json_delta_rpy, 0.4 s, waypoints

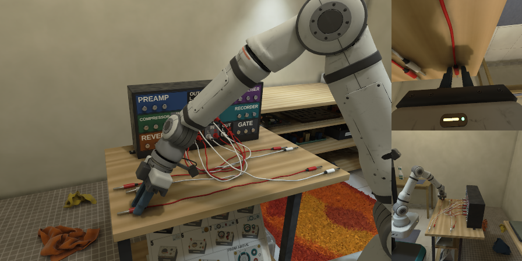R 398 479 16, -3 53 -85, -100 -7 -1, 21. Base. Camera -156 487 422, 90 -27 -35, -29 -96 -1

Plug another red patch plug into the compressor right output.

{"arm": {"position": {"x": 0.4, "y": 0.7, "z": -0.6}, "rotation": {"roll": 0.1, "pitch": 0.0, "yaw": 0.0}, "grip": 0.00}, "base": {"forward": 0.1, "left": 0.0, "turn_left": 0.0}}
